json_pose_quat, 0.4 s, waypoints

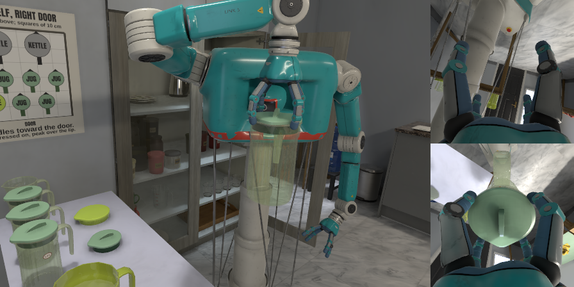R 425 -115 1316, 0 0 -100, 96 29 0, 102, tips 0 -61 124, 58 0 123, 0 55 124, -57 0 124. L 22 283 687, 24 -68 -69, 18 73 -66, 126, tips 0 73 123, 73 0 123, 0 -73 123, -73 0 123. Base. Camera 998 -341 1430, -95 16 -28, 16 99 4
{"right": {"position": [0.425, -0.115, 1.316], "rotation": [0.001, 0.594, 0.804, -0.001], "gripper": 0.102, "thumb": [0.000, -0.061, 0.124], "index": [0.058, 0.000, 0.123], "middle": [0.000, 0.055, 0.124], "ring": [-0.057, 0.000, 0.124]}, "left": {"position": [0.022, 0.283, 0.687], "rotation": [0.147, 0.039, 0.919, -0.363], "gripper": 0.126, "thumb": [0.000, 0.073, 0.123], "index": [0.073, 0.000, 0.123], "middle": [0.000, -0.073, 0.123], "ring": [-0.073, 0.000, 0.123]}, "base": [0.000, 0.000, 0.000]}

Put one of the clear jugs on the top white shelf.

{"right": {"position": [0.432, -0.065, 1.327], "rotation": [0.001, 0.580, 0.815, 0.003], "gripper": 0.088, "thumb": [0.000, -0.050, 0.125], "index": [0.037, 0.000, 0.123], "middle": [0.000, 0.037, 0.124], "ring": [-0.037, 0.000, 0.123]}, "left": {"position": [0.021, 0.283, 0.687]}}
